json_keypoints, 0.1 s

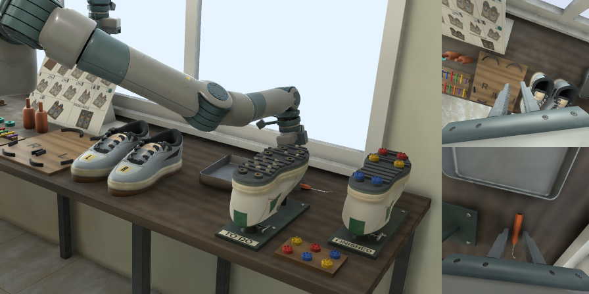R 776 -425 16, 11 -23 -97, 90 44 0, 40. L 442 184 277, 0 0 -100, 69 -72 0, 30. Base. Camera -354 -1385 637, 61 72 -33, 77 -63 6
{"right": {"points": [762.1, -396.4, 132.3, 748.8, -437.6, 16.4, 802.6, -411.5, 16.4]}, "left": {"points": [442.1, 183.7, 396.8, 459.1, 165.8, 276.7, 424.7, 201.7, 276.8]}, "base": [0.0, 0.0, 0.000]}

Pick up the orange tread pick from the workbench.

{"right": {"points": [761.7, -395.7, 131.9, 766.3, -428.2, 16.1, 784.3, -419.5, 16.0]}, "left": {"points": [442.3, 183.5, 396.7, 459.3, 165.6, 276.7, 424.9, 201.5, 276.7]}, "base": [0.1, 0.0, 0.000]}
